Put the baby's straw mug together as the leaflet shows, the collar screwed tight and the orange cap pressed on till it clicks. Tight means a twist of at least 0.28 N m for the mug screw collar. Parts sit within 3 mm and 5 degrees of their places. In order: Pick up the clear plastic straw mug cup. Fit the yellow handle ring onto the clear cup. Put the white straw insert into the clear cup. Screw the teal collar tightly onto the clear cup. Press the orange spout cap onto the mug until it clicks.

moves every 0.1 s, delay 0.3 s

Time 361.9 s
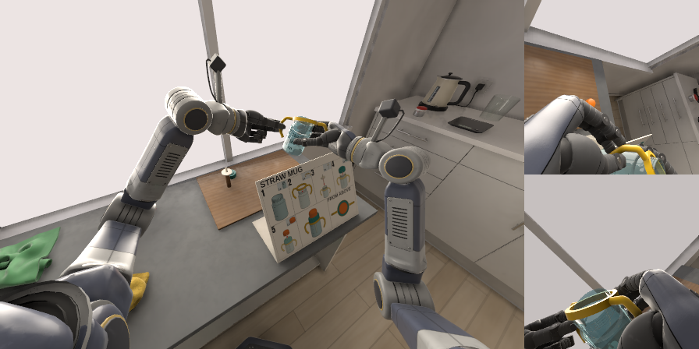C540 R524557357406520527527498596053t515513624i521582625m504582625r488580621l473578609e574615278 L509552361597523509519454414005t515464626i525444626m507444627r490460566l478461559e417587312 E510540

L500498500503501500500r500500497l501499498
L500497501506502499500
L501496502510503499500r500500497l500499498
L501496502513504499500
L501496502515505499500r500500497l500500498e497512493
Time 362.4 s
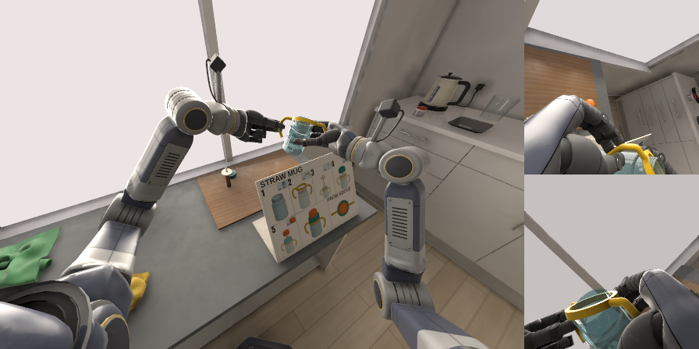C540 R523557357406520527527498596053t515513624i521582625m504582625r488580621l473578609e574615278 L509552361597523509519455412004t515462624i524443626m506443625r490460562l479461556e417587312 E510540

L502495503516506498500e497513493
L502494503516506498500r499499498l500499498
L501495503516506498500
L501495502515505498500
L501496501512504498500r500499499l500499499
